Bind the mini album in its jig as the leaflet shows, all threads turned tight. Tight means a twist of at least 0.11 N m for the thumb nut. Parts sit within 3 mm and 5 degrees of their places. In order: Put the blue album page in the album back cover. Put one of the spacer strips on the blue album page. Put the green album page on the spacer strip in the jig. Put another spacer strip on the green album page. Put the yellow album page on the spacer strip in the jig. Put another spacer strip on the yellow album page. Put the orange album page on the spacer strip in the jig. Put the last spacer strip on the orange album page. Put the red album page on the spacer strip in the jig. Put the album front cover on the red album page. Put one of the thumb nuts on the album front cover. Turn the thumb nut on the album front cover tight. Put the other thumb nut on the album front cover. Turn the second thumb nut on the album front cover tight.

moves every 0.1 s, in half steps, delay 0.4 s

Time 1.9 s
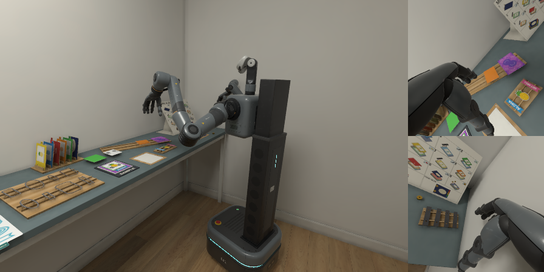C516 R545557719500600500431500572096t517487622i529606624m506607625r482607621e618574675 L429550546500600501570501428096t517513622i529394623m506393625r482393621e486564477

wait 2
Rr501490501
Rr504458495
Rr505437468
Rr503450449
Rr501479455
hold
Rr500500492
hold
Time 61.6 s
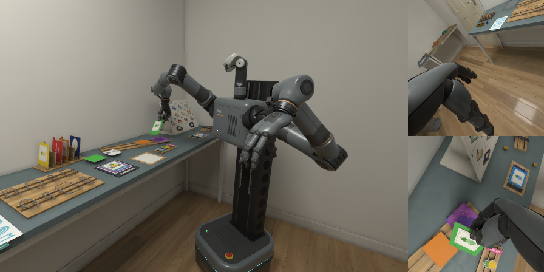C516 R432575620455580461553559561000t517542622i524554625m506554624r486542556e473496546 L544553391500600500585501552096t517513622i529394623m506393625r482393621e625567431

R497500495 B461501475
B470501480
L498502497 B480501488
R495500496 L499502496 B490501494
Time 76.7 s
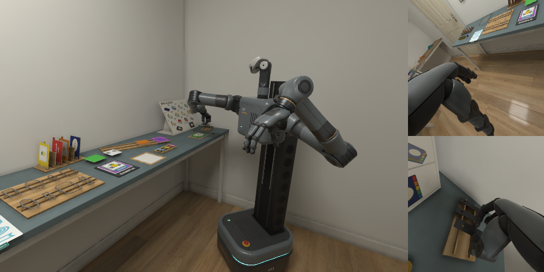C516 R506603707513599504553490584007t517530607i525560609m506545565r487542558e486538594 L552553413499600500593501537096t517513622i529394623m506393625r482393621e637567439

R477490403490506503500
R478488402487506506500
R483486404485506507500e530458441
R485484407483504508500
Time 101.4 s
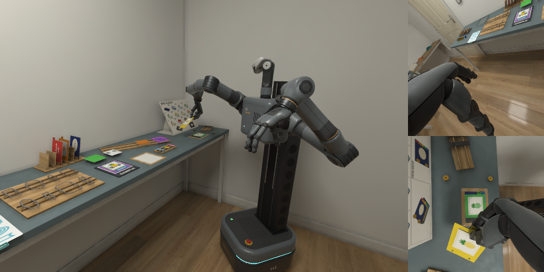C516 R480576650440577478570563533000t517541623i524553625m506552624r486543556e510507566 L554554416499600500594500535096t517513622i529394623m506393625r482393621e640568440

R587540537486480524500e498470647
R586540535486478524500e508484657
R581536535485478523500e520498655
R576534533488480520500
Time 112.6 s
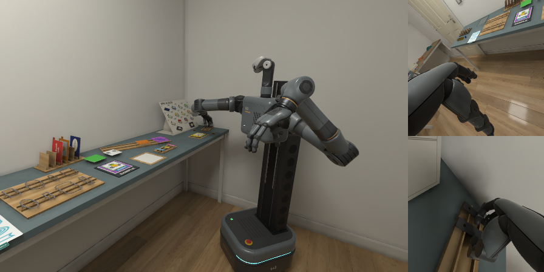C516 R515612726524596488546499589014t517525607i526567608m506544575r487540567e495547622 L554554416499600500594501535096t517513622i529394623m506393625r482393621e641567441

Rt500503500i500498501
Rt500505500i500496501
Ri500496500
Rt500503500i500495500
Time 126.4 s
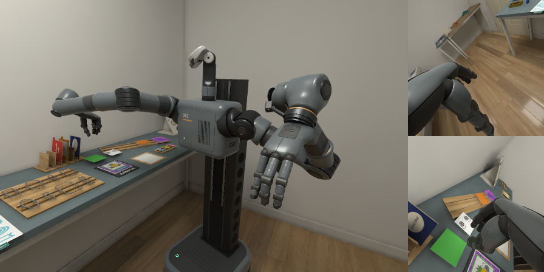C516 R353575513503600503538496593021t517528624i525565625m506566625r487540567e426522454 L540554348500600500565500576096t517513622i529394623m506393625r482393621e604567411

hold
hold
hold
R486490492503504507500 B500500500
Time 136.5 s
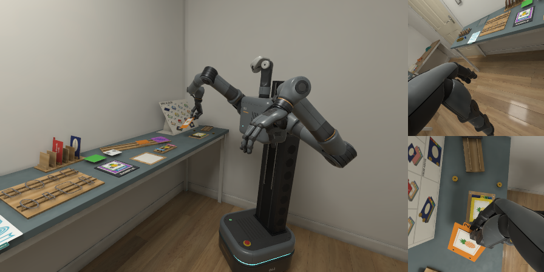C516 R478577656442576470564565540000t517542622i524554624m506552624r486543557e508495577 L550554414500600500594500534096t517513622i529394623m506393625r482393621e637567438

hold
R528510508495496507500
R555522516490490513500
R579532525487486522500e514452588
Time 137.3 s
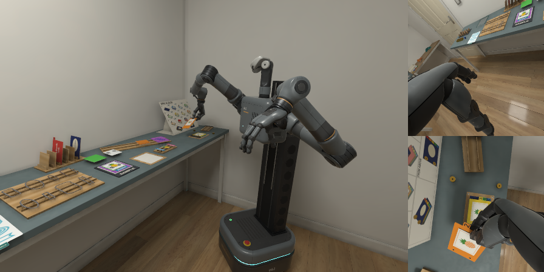C516 R484579658439572465560570540000t517542622i524554624m506552624r486543557e509492582 L550554414500600500594500534096t517513622i529394623m506393625r482393621e636567438

R590540523484484524500e543516640
R579538519487486519500e541526620
R565538515490488516500e535534596
R540538510493492511500e525532570
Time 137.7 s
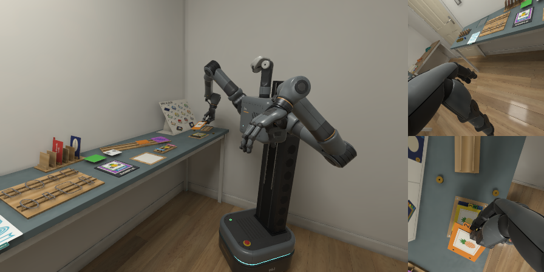C516 R507587664432550447537586535000t517542622i524553624m506552624r486543557e517484619 L550554414499600500594500533096t517513622i529394623m506393625r482393621e636567438

R517536504
R504522502
hold
hold
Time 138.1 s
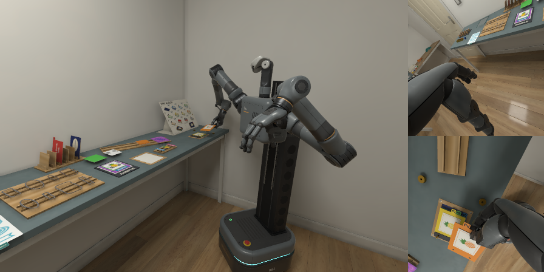C516 R522594667431536437522593529000t517542622i524553624m506552624r486543557e523488638 L550553415499600500594501533096t517513622i529394623m506393625r482393621e636567438

R500500500500500500500
R500500500
R494500500
R473500502503500500500
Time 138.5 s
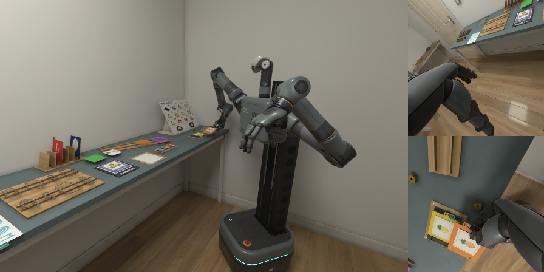C516 R524599668431534435520594528000t517542622i524553624m506552624r486543557e525492643 L550553414499600500594501534096t517513622i529394623m506393625r482393621e636567438

R447502503505500503500
R430504504505502503500
R426504505507502502500
R434502506507500502500
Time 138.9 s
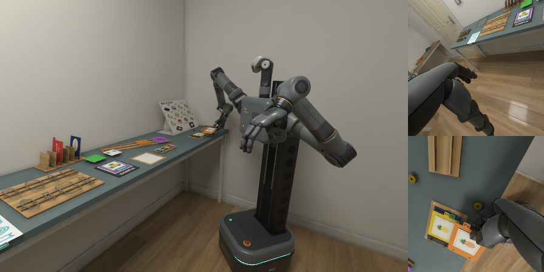C516 R523599668431534436520594529000t517542622i524553624m506552624r486543557e525491642 L550553415499600500594501534096t517513622i529394623m506393625r482393621e636567438

R446502504505500503500
R462506501
R476508499503502500500
R488508502
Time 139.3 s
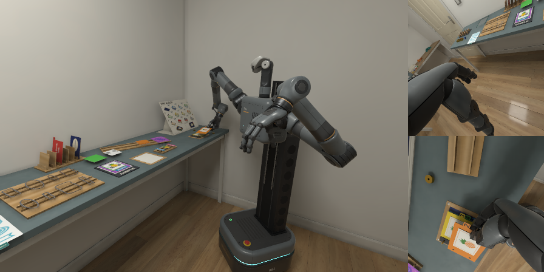C516 R510600669431535437518593532000t517542622i524553624m506552624r486543557e523490640 L550554414499600500594501534096t517513622i529394623m506393625r482393621e636567438

R497508500500500500500
R500508500
R500506500
R500506500
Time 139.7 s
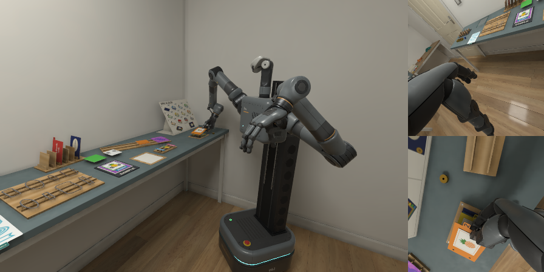C516 R501601669430536439517592535000t517542622i524553624m506552624r486543557e522490638 L550553415499600500594501534096t517513622i529394623m506393625r482393621e636567438

R500506500e506500508
R500506500
R500504500
hold
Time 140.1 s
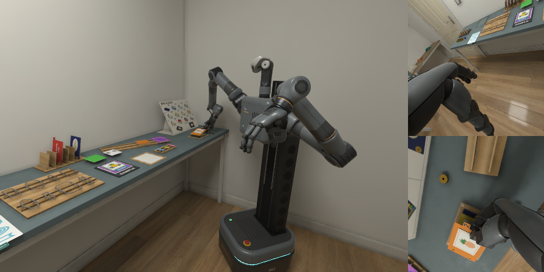C516 R501603669430536438517592535000t517542622i524553624m506552624r486543557e522491639 L550553415499600500594501534096t517513622i529394623m506393625r482393621e636567438

R499502498
hold
hold
R500498500500500497500t504526488i499484492m500486492
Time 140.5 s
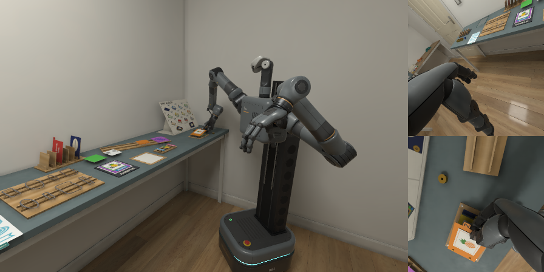C516 R501604669430536439517592535000t517542622i524553624m506552624r486543557e523491640 L550553414499600500594501534096t517513622i529394623m506393625r482393621e636567438

R500498500500500494500t501509497i500494498m500495498
R497496500504500489500t500499500i500501500m500501500
R494496500506502482500i500502500m500501500
R492494499505502475500t500499500i500502500m500502500
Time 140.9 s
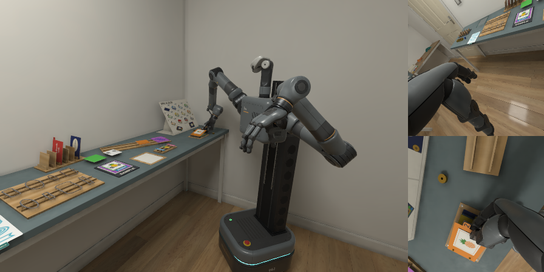C516 R501604669430536439517592535000t517542623i524553624m506552624r486543557e522491640 L550553414499600500594501534096t517513622i529394623m506393625r482393621e636567438

R492494499505502472500t500499500i500502500
R496496508511498473500t500495500i500505500m500506499r500499502
R500498516515496477500t500488500i501509500m500512499r500499505
R505500522513494484500m500510499r500499505
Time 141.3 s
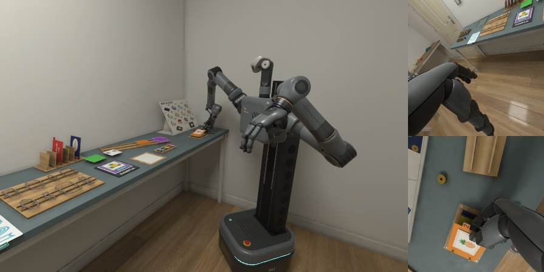C516 R500604669434545440527589537000t517539623i524556624m506555625r486543557e517490633 L550553415499600500594501534096t517513622i529394623m506393625r482393621e636567438

R511500525511494488500t500494500m500505500r500499506
R514500525508494491500r500499505
R514498522508496491500m500499500e496504498
R514484514509498492500m500499500r500500502
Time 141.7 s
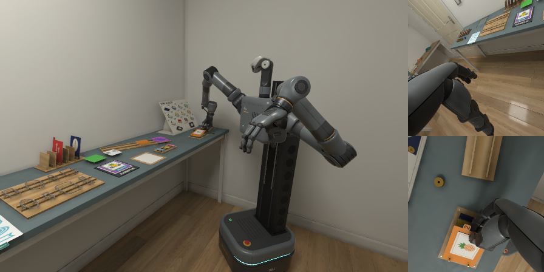C516 R500604671445561444542579545016t517531623i525562624m506564624r487541560e511493624 L550554414499600500594501534096t517513622i529394623m506393625r482393621e636567438

R517468504509498492500
R519460497509500492500
R519460497509500492500
R516466497508500494500
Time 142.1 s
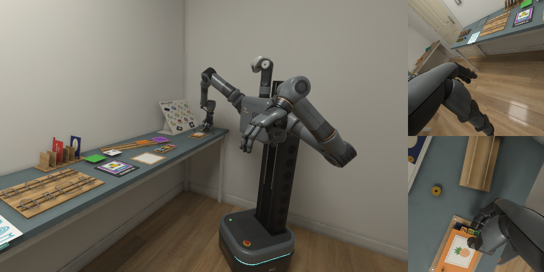C516 R503604676451568445545573551022t517528623i525565624m506566624r487540566e509494623 L550553415499600500594501534096t517513622i529394623m506393625r482393621e636567438

R513474500506500495500
R507486499
hold
hold
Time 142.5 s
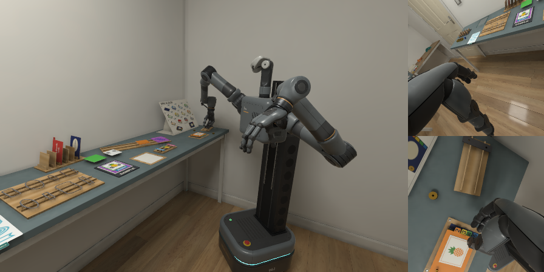C516 R507596677456575451550566556021t517528623i525565624m506565624r487540566e508491613 L550554414499600500594501534096t517513622i529394623m506393625r482393621e636567438

hold
R503498519506496498500t500494500i501507500m500507500
R506496535513490494500e498506504
R509494548520486493500
R511492553523484493500
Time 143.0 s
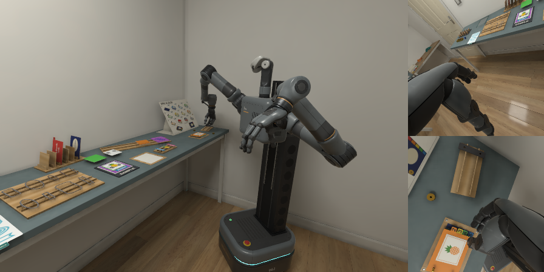C516 R508593676457577452551564558021t517528623i525565624m506565624r487540566e508491611 L550554414499600500594501534096t517513622i529394623m506393625r482393621e636567438

R512490561526482491500
R512492563527482488500
R513492568525482486500e490516513
R513492571524482485500
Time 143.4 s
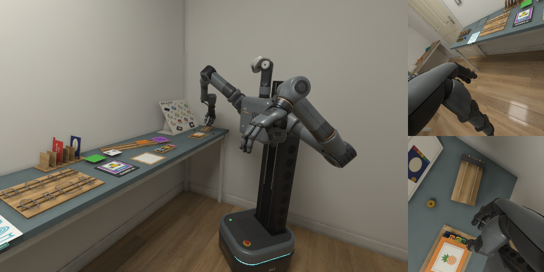C516 R510592685464583458548555568034t517522623i526572624m506572624r487540566e507492613 L550554414499600500594501534096t517513622i529394623m506393625r482393621e636567438

R511492575523482483500
R512492576522482479500
R509492579518484474500
R509492579515486474500e483550530
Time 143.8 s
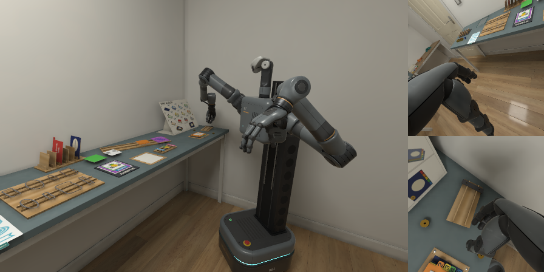C516 R513591697475592469542539582034t517522623i526572624m506572624r487540566e505495614 L550554414499600500594501534096t517513622i529394623m506393625r482393621e636567438

R508494574513488476500e487548532
R509496569513490476500e489550530
R506500560510490478500e488556526
R505506549507492481500e487560522
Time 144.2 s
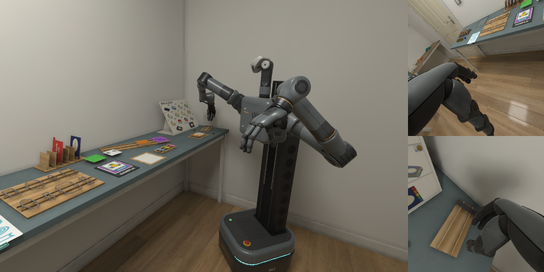C516 R516589716496598482535519592034t517522623i526572624m506572624r487540566e501507622 L550554414499600500594501534096t517513622i529394623m506393625r482393621e636567438

R502518530505494488500e490546513
R503528513
R503520503
hold
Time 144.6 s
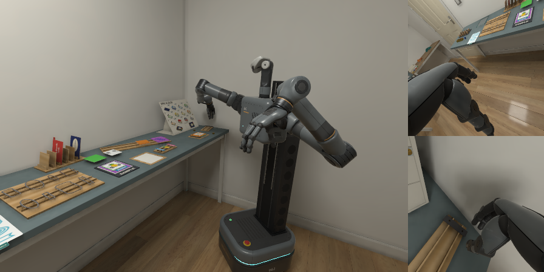C516 R519589731514598490529506595034t517522623i526572624m506572624r487540566e498518628 L550554414499600500594501534096t517513622i529394623m506393625r482393621e636567438

hold
hold
R497526503500504500500
R494552505498506501500m500502501e492552506
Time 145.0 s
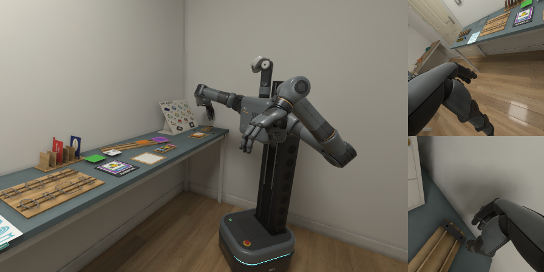C516 R519593734518598492527503596034t517522623i526572624m506571624r487540566e498522629 L550554414499600500594500534096t517513622i529394623m506393625r482393621e636567438

R494562505498506501500e494556508
R495558504498504501500e498540507
R497546503m500503500e500530506
R500532500e500518503
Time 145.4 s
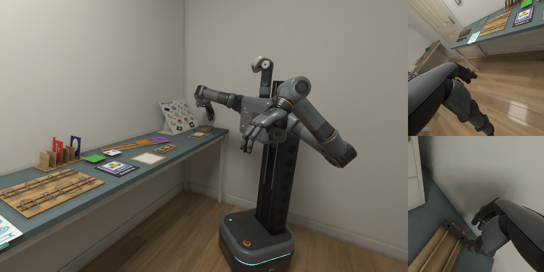C516 R518596734518598492529502596034t517522623i526572624m506571624r487540566e497524629 L550554414499600500594501534096t517513622i529394623m506393625r482393621e636567438

R497518490e496506493
R494506481e493496482
R491504471498502501500e492490478
R487504466m500499500
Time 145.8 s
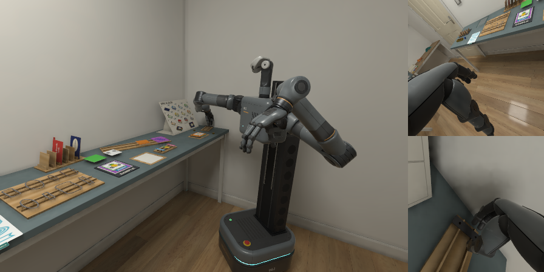C516 R517608734518598492531503595034t517522623i526572624m506572625r487540566e496535630 L550554414499600500594501534096t517513622i529394623m506393625r482393621e636567438

R487504466m500498500
R486502468m500497500 L500498500
R488496471m500497500
R492486478m500497500
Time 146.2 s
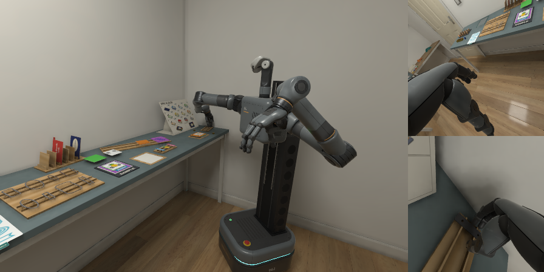C516 R517608731517598492532502595036t517522623i526572624m506575625r487540566e495534627 L550554414499600500594501533096t517513622i529394623m506393625r482393621e636567438

R497476490 L498500501
R502470496
R500468500
R500470500m500501500
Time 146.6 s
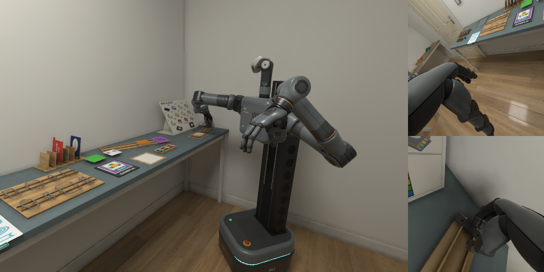C516 R514608724517598491532503595035t517522623i526572624m506573625r487540566e493533621 L550553414499600500594501534096t517513622i529394623m506393625r482393621e636567438

R500482500
R500494500
hold
hold
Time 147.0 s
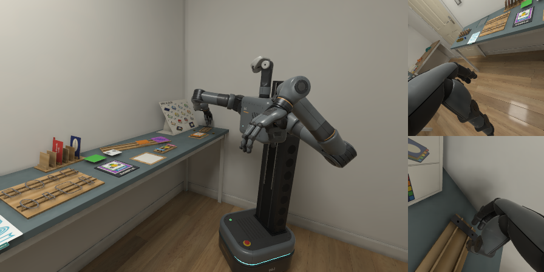C516 R514601723517598491532503595034t517522623i526572624m506572624r487540566e493530619 L550553414499600500594501534096t517513622i529394623m506393625r482393621e636567438

hold
Rt500496501i500505501m500496498
Rt500486502i501516502m500483488
Rt500474501i502524501m500473468
Rt500472498i502523499m500478460
Rt501480496i502517497m500490467
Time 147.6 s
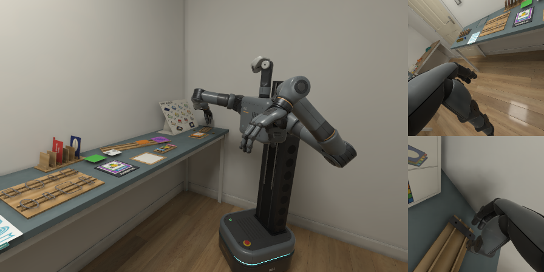C516 R514600723517598491532503595034t517522623i526572624m506573624r487540566e493529619 L550553415499600500594501534096t517513622i529394623m506393625r482393621e636567438

Rm500497486
Rm500499494
Rt500498500m500500497
Rm500501497
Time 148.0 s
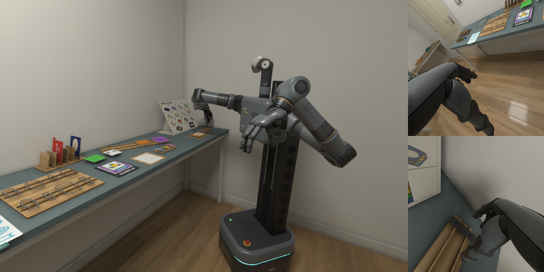C516 R514600723517598491532503595058t516497625i528597626m506546593r487540566e493529619 L550553415499600500594501534096t517513622i529394623m506393625r482393621e636567438

Rt500509502i500499500
R501500502500502500500t500516502i500493501
R504498505502506499500t500512501i499490500e501502504
R505498509502510499500t499509497i499492499
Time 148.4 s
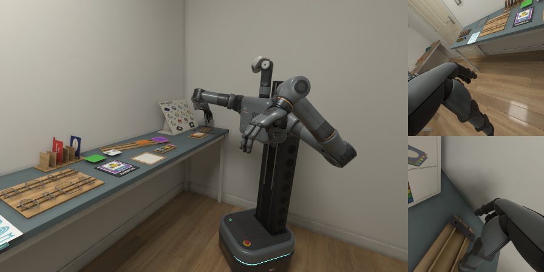C516 R514600723517598491532503595070t517487622i529603625m506543576r487540566e493529619 L550553414499600500594501534096t517513622i529394623m506393625r482393621e636567438

R506498510502512499500t500510491
R508498512502512499500t500512485i500494492
R506498510503512500500t500511487i499490485
R505498509503510500500t500509492i499490485
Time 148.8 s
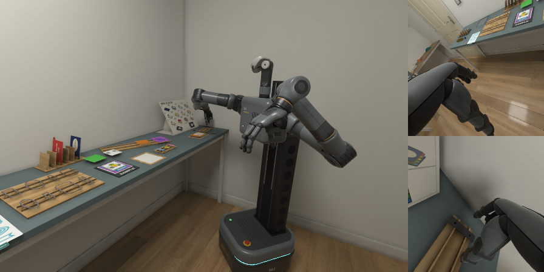C516 R514600724517598491535502594051t517501624i528592627m506544575r487540566e493530620 L550554414499600500594501534096t517513622i529394623m506393625r482393621e636567438

R506498508502508499500t500510497i499490491
R506498508502508499500t500505499i499489497
R505500506502508499500t500504500i499495500
R504500507502506499500i499495500
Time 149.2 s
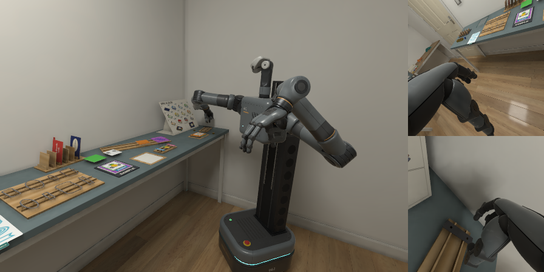C516 R516599726517598491542501591032t517515610i527582618m506544575r487540566e493532621 L550553415499600500594501534096t517513622i529394623m506393625r482393621e636567438

R502500506500506500500t500501500
R503500503500504500500t500501500
Rt500499500i500498500
Rt500504499i499494498m500500498r500500499
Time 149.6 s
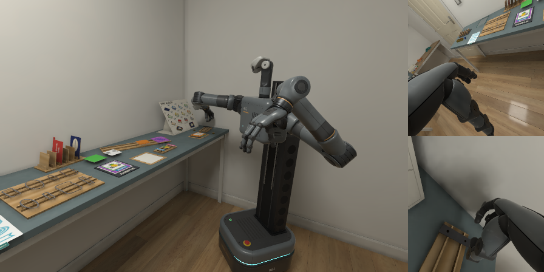C516 R517599728518598491548499588018t517523607i526570609m506544575r487540566e493535623 L550553415499600500594501534096t517513622i529394623m506393625r482393621e636567438

Rt500500499i500499500m500499500r500500501
R499502498t500501500i500502500m500500501r500500501
R493518495500502500500i500503501m500500501
R488538492500504500500
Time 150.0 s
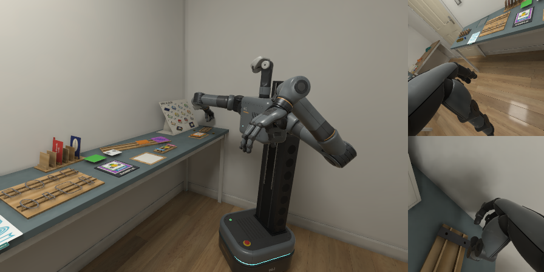C516 R517599729518598491550499586015t517524607i526567609m506544575r487540566e494536624 L550553415499600500594501534096t517513622i529394623m506393625r482393621e636567438

R485548492500504500500 L500500500
R489548493e499540498
R495538497e500536500
R497530497
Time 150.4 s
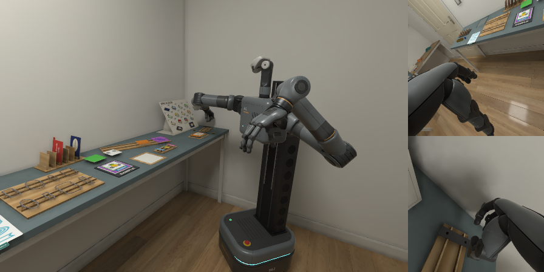C516 R517600728517598491551499586014t517525607i526567609m506544575r487540567e494537623 L550553414499600500594501534096t517513622i529394623m506393625r482393621e636567438

R499514498
hold
R501500502
hold
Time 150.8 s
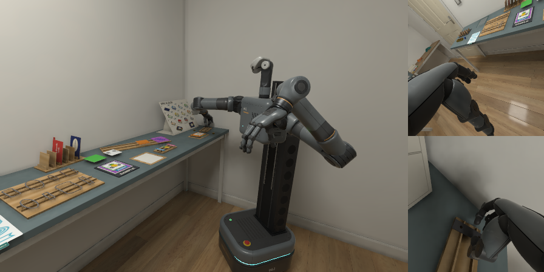C516 R515610727517598491553499585013t517526607i526567609m506544575r487541567e493545623 L550554414499600500594500534096t517513622i529394623m506393625r482393621e636568438

Rt500502500i500498500
Rt500505500i500495500
hold
Ri500495500
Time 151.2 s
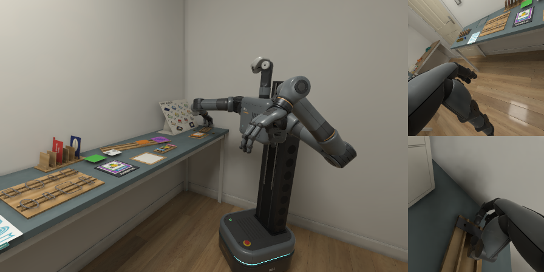C516 R515612727517598491552499585013t517526607i526567609m506544575r487541567e493546623 L550553414499600500594501534096t517513622i529394623m506393625r482393621e636567438

Ri500495500
Rt500501500i500495500
Rt500499499i500499499r500500499
Rt501502499i500498498m500500497r500500497
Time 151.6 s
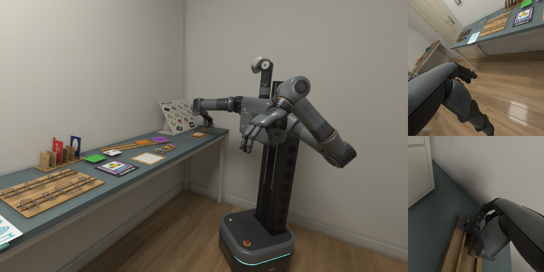C516 R515612727517598491552499585008t517529607i525563609m506544575r487541567e493546623 L550553414499600500594501534096t517513622i529394623m506393625r482393621e636567438

hold
Rt501504499i500497499m500500497r500500497
Rm500500497r500500497
Rt501504499i500496499m500500497r500500497
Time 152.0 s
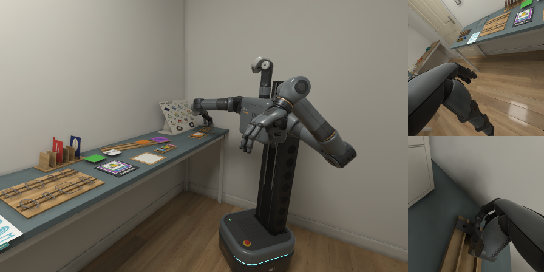C516 R515612727517598491552499585006t517529608i525559609m506544575r487541567e493546623 L550554414499600500594501534096t517513622i529394623m506393625r482393621e636567438

Rm500500497r500500497
R500500500
R500488500m500500497r500501498
R499472498
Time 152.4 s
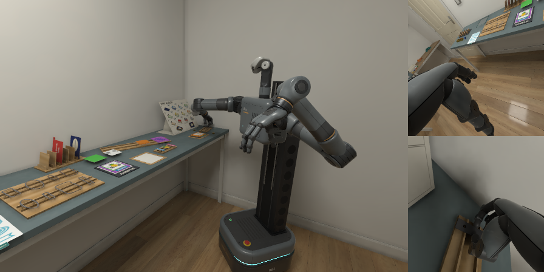C516 R515612727517598491552499585006t517529607i525559609m506544570r487541562e493546623 L550554414499600500594501534096t517513622i529394623m506393625r482393621e636568438

R499454490500500503500
R499444477501500507500t501505498m500501498r500501499
R497456447503500516500e489440449
R493474417502500524500e489424425
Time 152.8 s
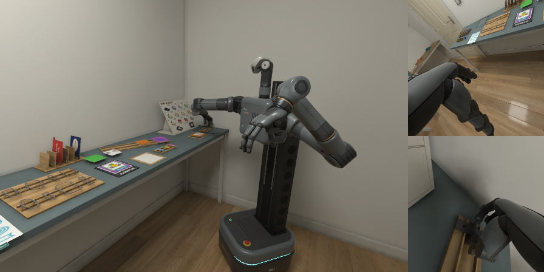C516 R515610727517598491552499585006t517529608i525559609m506544567r487541559e493545622 L550553415499600500594501534096t517513622i529394623m506393625r482393621e636568438

R492486401502500530500
R493492396502500530500
R490496396502500527500e513432416
R486496397501500523500e520440415
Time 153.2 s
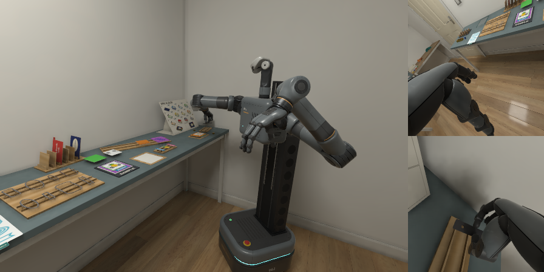C516 R513601719508599492552503585006t517530608i525559609m506545565r487542558e491532612 L550553415499600500594501534096t517513622i529394623m506393625r482393621e636567438

R479496398499502514500e522464408
R473496400497504505500
R463498400496508495500
R457500403496510485500
